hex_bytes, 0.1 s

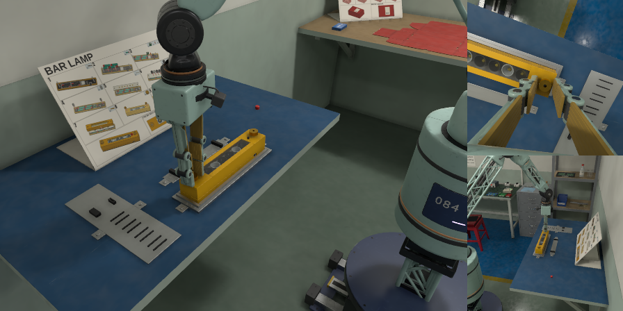R -98 540 699, 0 100 0, -43 0 -90, 33. Base. Camera 1408, 0 58 82, 100 0 0

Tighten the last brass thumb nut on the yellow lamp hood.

800800800800800800CF7800800800
